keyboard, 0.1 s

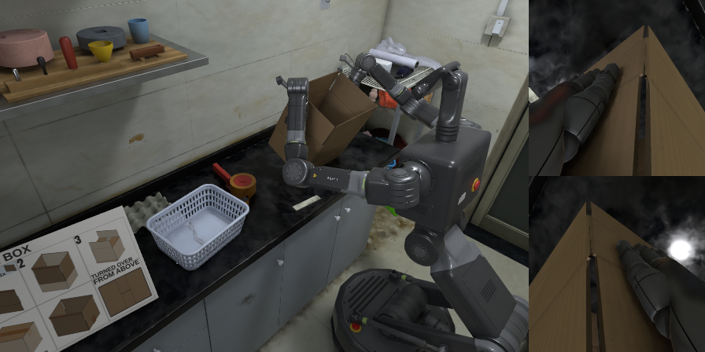R 303 657 1416, -72 44 -54, 21 88 43, 31, tips 55 104 74, 26 145 96, 5 155 99, -18 147 95, -40 124 81. L 180 657 1298, 58 45 68, 45 -87 19, 30, tips 57 -103 74, 27 -143 97, 5 -152 102, -17 -144 99, -40 -122 86. Base. Camera 934, 1 60 80, 100 -2 0

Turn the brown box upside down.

R> f5 s2 k3 l3 x2 index 1 -1 0 ring 0 0 1 L> d1 f5 s2 k3 l3 x2
